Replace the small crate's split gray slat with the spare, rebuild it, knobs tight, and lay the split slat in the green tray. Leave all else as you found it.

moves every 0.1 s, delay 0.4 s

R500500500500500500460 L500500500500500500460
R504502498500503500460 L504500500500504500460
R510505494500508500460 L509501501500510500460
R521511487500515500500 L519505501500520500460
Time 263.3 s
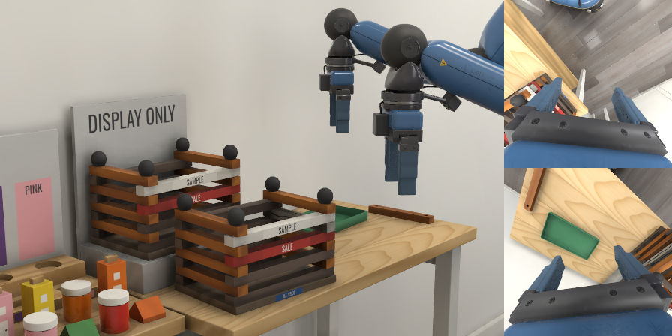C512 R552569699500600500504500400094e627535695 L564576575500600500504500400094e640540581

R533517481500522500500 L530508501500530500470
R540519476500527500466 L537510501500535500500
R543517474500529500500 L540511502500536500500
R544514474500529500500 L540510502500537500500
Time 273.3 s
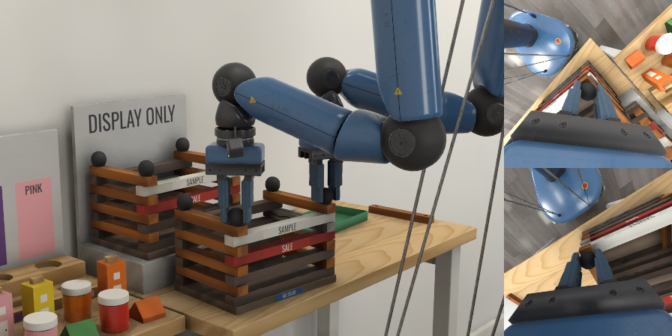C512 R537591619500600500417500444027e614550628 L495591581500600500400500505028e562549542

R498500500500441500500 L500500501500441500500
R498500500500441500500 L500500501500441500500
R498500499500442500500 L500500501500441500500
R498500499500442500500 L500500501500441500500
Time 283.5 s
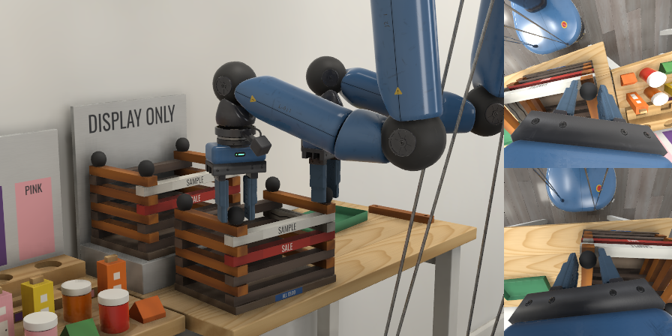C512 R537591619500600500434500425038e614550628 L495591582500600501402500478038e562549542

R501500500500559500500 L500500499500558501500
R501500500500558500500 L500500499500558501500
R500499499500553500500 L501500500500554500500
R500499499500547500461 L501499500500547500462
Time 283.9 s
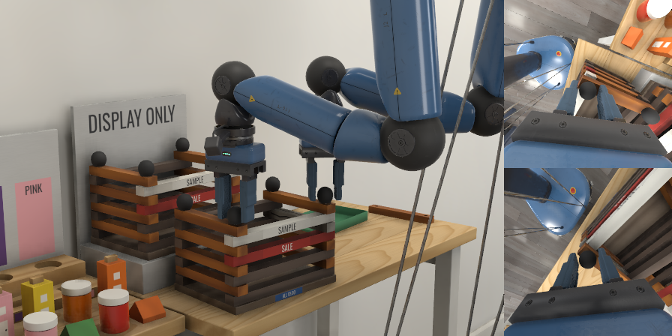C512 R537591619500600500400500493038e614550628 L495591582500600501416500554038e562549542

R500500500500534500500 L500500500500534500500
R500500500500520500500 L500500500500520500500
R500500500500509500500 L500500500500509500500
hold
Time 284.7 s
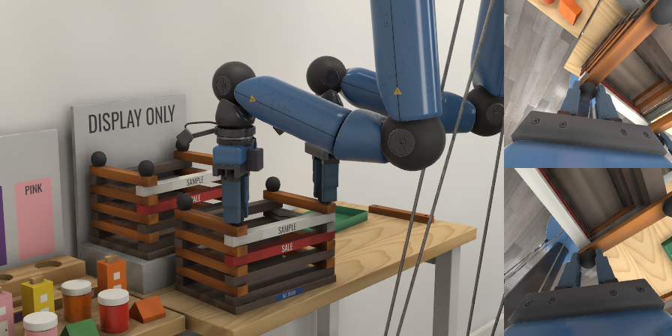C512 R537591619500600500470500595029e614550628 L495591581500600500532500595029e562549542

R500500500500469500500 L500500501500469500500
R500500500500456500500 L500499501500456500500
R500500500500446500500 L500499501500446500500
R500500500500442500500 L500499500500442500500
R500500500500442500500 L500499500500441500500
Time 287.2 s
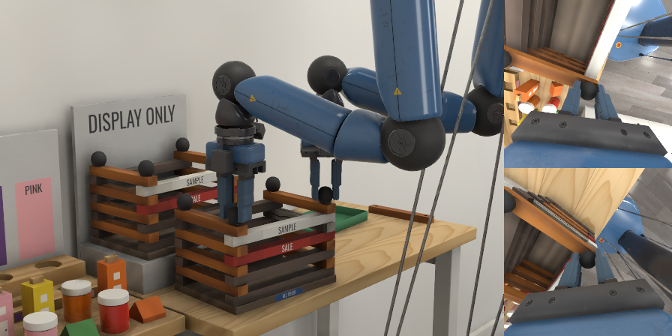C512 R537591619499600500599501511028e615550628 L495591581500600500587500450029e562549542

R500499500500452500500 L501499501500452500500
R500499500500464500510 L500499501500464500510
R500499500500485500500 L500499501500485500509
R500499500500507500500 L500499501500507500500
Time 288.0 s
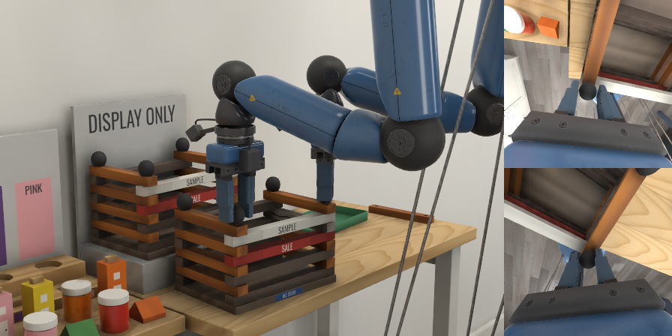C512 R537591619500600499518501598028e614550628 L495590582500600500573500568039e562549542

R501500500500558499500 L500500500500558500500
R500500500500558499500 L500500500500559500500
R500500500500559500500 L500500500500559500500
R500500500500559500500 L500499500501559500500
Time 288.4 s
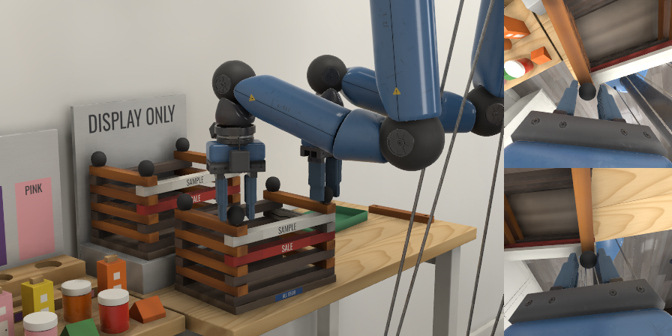C512 R537591619499600500575501567038e614550628 L495590582500600500600500509038e562549542

R500499500500559500500 L500499499500559500500
R500499500500559500500 L500500499500559500500
R500500500500559500500 L500500500500558500500
R500500500500559500500 L500500500500558500500
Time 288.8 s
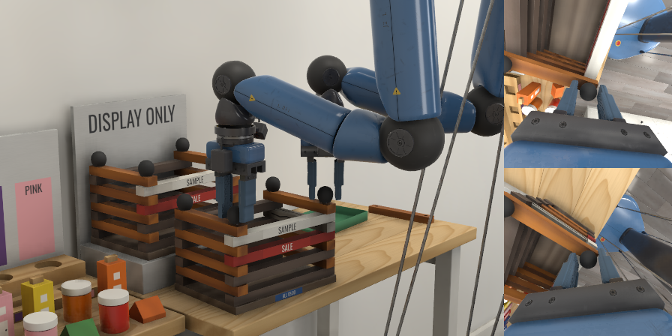C512 R537591619500600500599500484038e614550628 L495591582500600500570500428038e562549542

R500500500500559500500 L500500500500559500500
R501500500500558500500 L501500500500559500500
R501500500500558500500 L501499500500559500500
R500499500499559500500 L500499500500559500500
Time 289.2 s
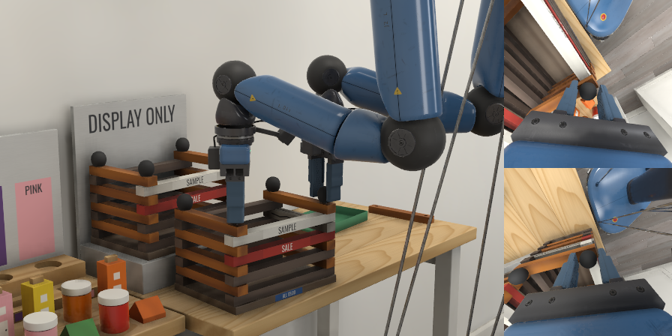C512 R537591619500600500549501413038e614550628 L495590582500600500488500401038e562549542

R500499500499559500500 L500500500500559500500
R500500500500559500500 L500500500500558500500
R500500500500559500500 L500500500500559500500
R500500499500559500500 L500500500500559500500
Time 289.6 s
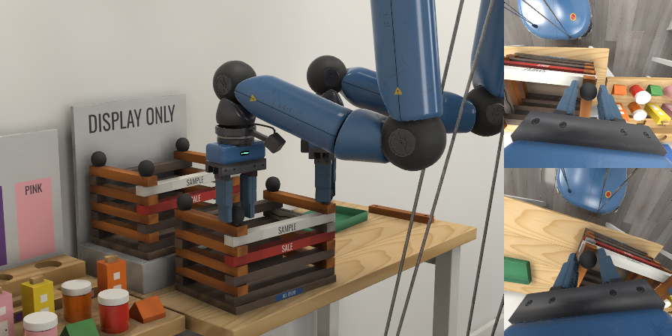C512 R537591619500600501463501407038e614550628 L495590582500600500415500448038e562549542

R500500499500559500500 L500500500500559500500
R500500500500558500500 L500499500500559500500
R500499500500558500500 L500499500500559500500
R500499500500558500500 L500500500500558500500
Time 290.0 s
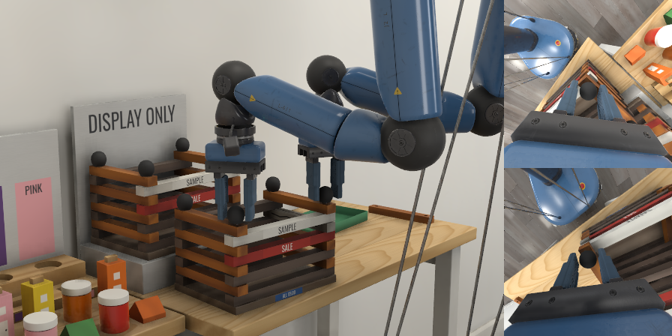C512 R537591619500600500404500471038e614550628 L495591582500600500406500534038e562549542

R500500500500554500500 L500500500500553500500
R500500500500547500462 L500500500501547500462
R500500500500534500500 L500500500501534500500
R500500500500520500500 L500500500500520500500
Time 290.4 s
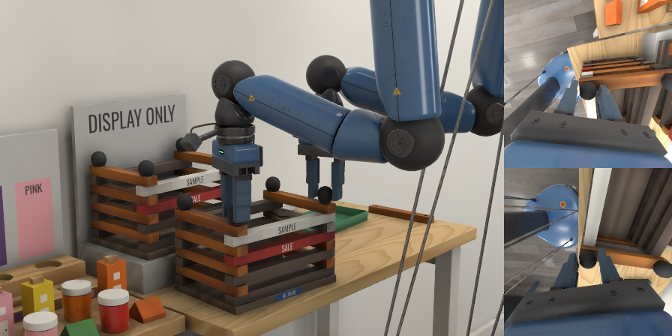C512 R537590619500600500417500556038e614550628 L495590582501600500468500595038e562549542

R500500500500509500500 L500499500500509500500
R500500500500503500500
hold
hold
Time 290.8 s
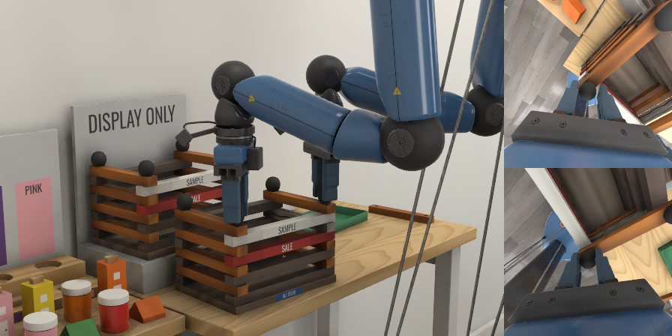C512 R537591619500600500465500594028e614550628 L495591582501600500528500596038e562549542

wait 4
L501499501
hold
hold
R500500500500485501500 L501499501500486500500
R500500500500469501500 L501499501500469500500
R500500500500456500500 L501498501500455500500
R500500500500446500500 L501498501500446500500
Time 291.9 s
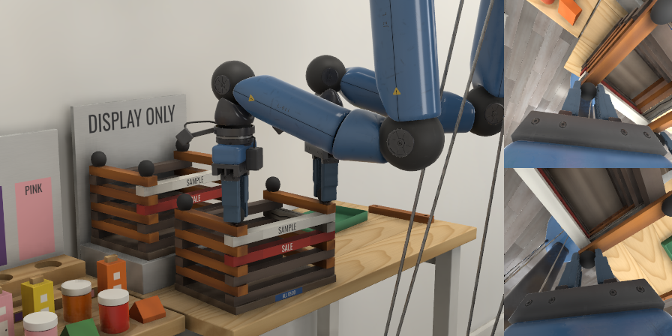C512 R537591619500600500470500595027e614550628 L495590582501600500532500595028e562549542

R500500500500442500500 L501498501500442500500
R500500500500442500500 L501498501500441500500
R500500500500442500500 L501498501500441500500
R500500500500441500500 L501498501500441500500
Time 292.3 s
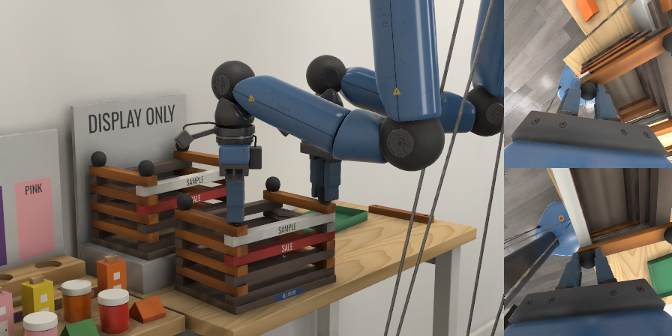C512 R537591619500600500442500581027e614550628 L495590582500600500502500600028e562549542

R500500500500441500500 L501498501500441500500
R500500500500442500500 L501498501500441500500
R500500500500442500500 L501498501500441500500
R500500500500442500500 L501498501500441500500
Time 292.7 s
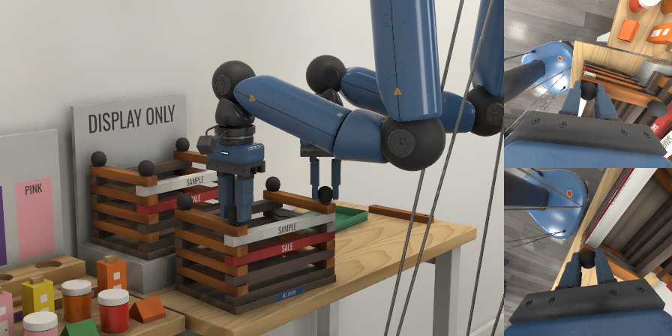C512 R537591619501600500400501508027e614550628 L495590581500600501425500566028e562549542

R499500500500442500500 L501498501500441499500
R499500500500442500500 L501498501500441499500
R499500500500441500500 L501498501500441500500
R499500500500441500500 L501498501500441500500
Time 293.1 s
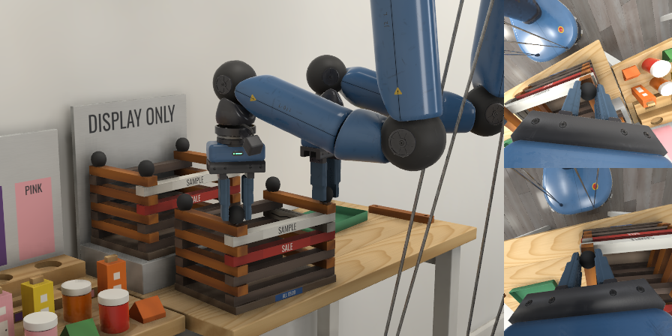C512 R537590619500600501439501420027e614550628 L495590581499600500404500472028e562549542

R499500500500441500500 L501498501500441500500
R499500500500442500500 L501498501500441500500
R499500499500442500500 L501498501500441500500
R499500499500442500500 L501498501500441500500
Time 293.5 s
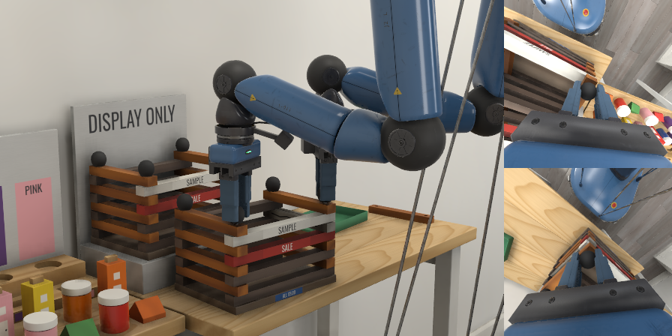C512 R537590619500600501523501403027e614550628 L495590581499600500461500408028e562549542

R500500499499441500500 L501498501500441500500
R500500499499441500500 L501498501500441500500
R500500499500441500500 L501498501500441500500
R500500499500442500500 L501498501500441500500
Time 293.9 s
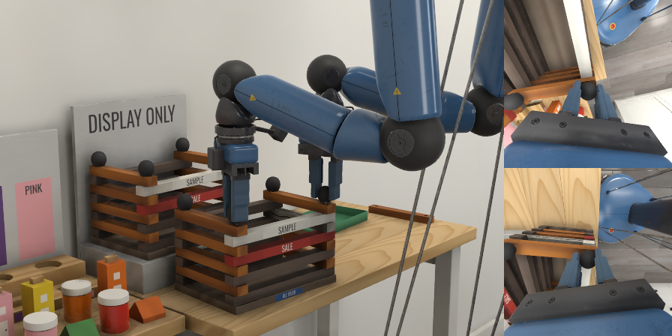C512 R537590620500600501590500457027e614550628 L495590582500600499546500411028e562549542

R500500499499442500500 L501498501500441500500
R500500499499443500500 L501498501500442500500
R500499499500451500500 L501498501500451500500
R500499499500464500510 L501498501500463500510
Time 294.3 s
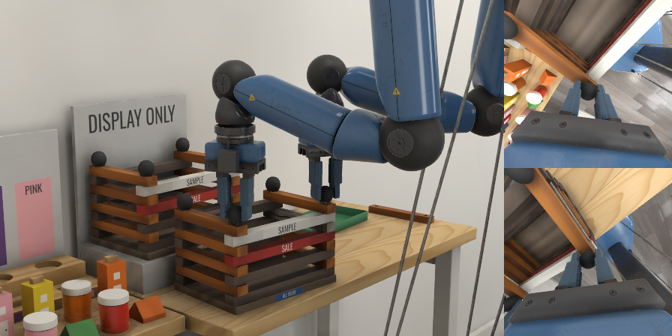C512 R537590620500600500590500543027e614550628 L495590582500600499598500480028e562549542

R500500499500485500500 L501498501500484500500
R500500500500507500500 L501498501500506500500
R500500500500527500500 L501498501500527500500
R500500500500542500500 L500499500500541500500
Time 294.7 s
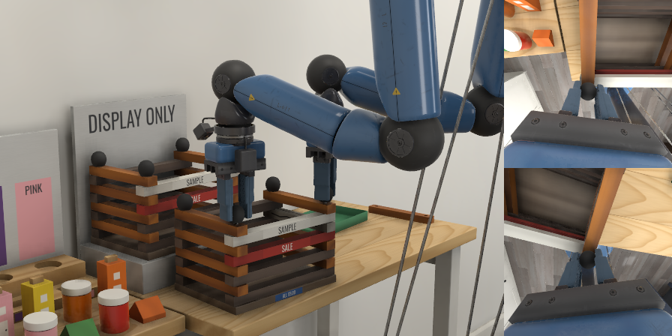C512 R537590619500600500530500595027e614550628 L495590582500600500581500559028e562549542

R500499500500551500500 L500500500500551500500
R500499500500556500500 L500500500500556500500
R500500500500558500500 L500500499500558500500
R501500500500558500500 L500500499500558500500
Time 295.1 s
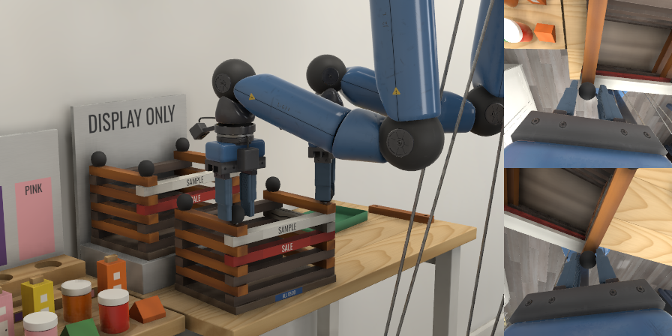C512 R537590619500600500534500594038e614550628 L495590582500600500583500555038e562549542

R501500500500558500500 L500500500500559500500
R500500500500559500500 L500500500500559500500
R500500500500559500500 L500500500500558499500
R500499500500559500500 L500499500500558499500
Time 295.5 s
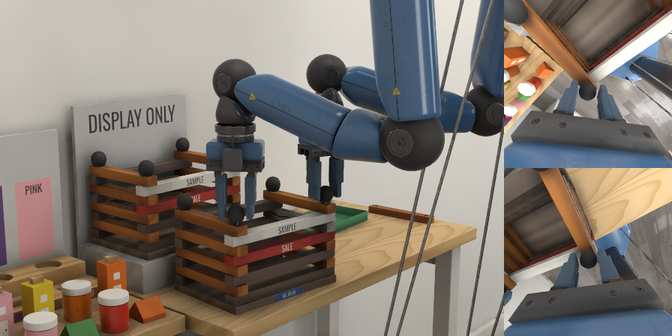C512 R536590619500600500592500539037e614550628 L495590582500600500597500477038e562549542

R500499500500558500500 L500499500500559500500
R500500500500558500500 L500500500500558500500
R500500500500559500500 L500500500500558500500
R500500500500558500500 L500500500500558500500
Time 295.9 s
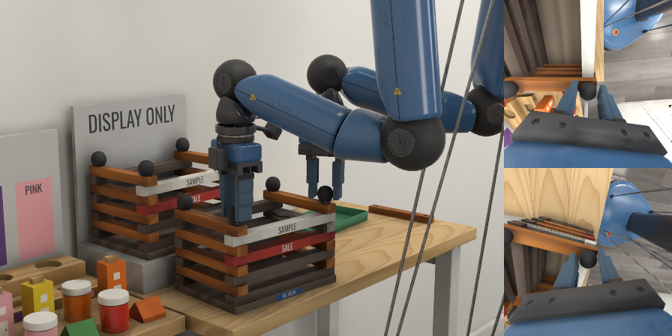C512 R537590619500600500588501453037e614550628 L495590582500600500543500410038e562549542

R500500500499554500500 L501500500500554500500
R500500500499547500462 L501500500500547500462
R501499500500533500500 L500499500500534500500
R501499499500519500500 L500499500500520500500
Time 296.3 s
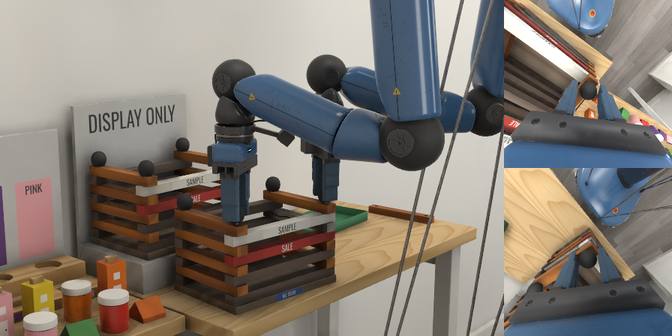C512 R537590619500600501519501402037e614550628 L495590582500600500457500410038e562549542

R500500499500508500500
R500500500500499500500 L500500500500499500500
R500500500500484500500 L500500500500484500500
R500500500500470500500 L500500500500470500500
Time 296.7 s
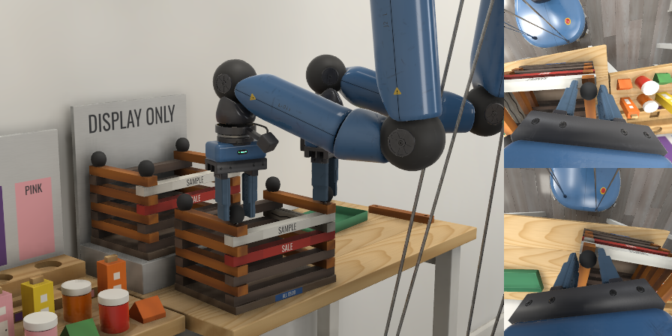C512 R537590619500600500452500412037e614550628 L495590582500600500409500458038e562549542

R500500500500457500500 L500500500500457500500
R500500500500447500500 L500500500500447500500
R500500500500443500500 L500500500500443500500
R499500500500442500500 L501500500500442500500
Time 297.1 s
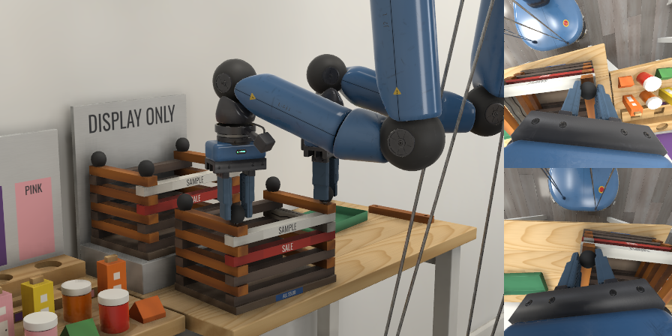C512 R537590619500600500450500414028e614550628 L495590582500600500408500460029e562549542

R499500500500443500500 L501500501500443500500
R499500500500443500500 L501500501500443500500
R499500499500442500500 L501500501500442500500
R499500499500442501500 L501500501500442500500
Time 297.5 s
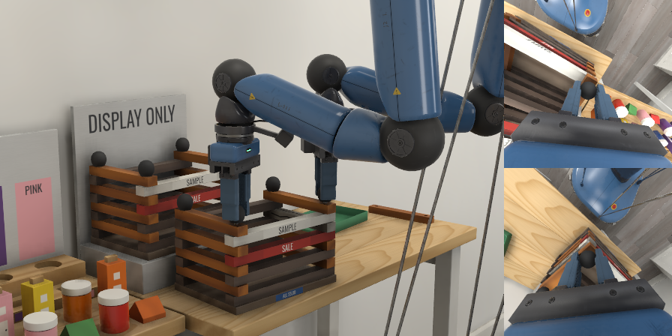C512 R537590619500600500527500404028e614550628 L495590582500600500465500406029e562549542

R499500499499442501500 L501500501500443500500
R499500499500442500500 L501500501500443500500
R500500500500442500500 L500500501500442500500
R500500500499442500500 L500500501501442500500
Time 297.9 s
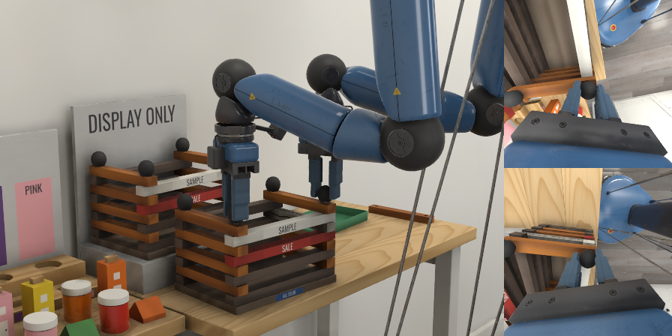C512 R537590619500600501591500459028e614550628 L495590581500600500549500413029e562549542

R500499500499443500500 L500499501501443500500
R500498500500445501500 L500498501500444500500
R500497500500452501500 L500496501500452500500
R500495500500463500500 L500494501500463500500
